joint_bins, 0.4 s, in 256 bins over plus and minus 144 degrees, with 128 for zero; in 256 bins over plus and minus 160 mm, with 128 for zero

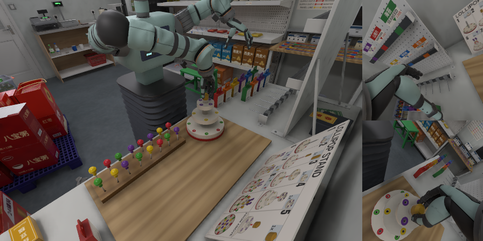R joints 104 41 -99 101 126 -54 -10, 415 -5 201, 3 -26 -97, -9 96 -26, 21, tips 13 21 104, 18 55 105, 3 54 105. L joints 111 74 -84 130 117 -115 147, 420 202 357, 0 0 -100, -87 -50 0, 81, tips 13 10 103, 18 -89 104, 3 -90 105. Torso joints 295. Base. Camera 838 -525 577, -60 52 -61, 69 72 -7

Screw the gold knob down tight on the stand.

146 122 109 135 106 144 192 19 128 128 128 128 128 128 128 128 128 128 128 128 128 128 128 128 255 128 128 128 128 128 128 128 128 128 128 128 128 128
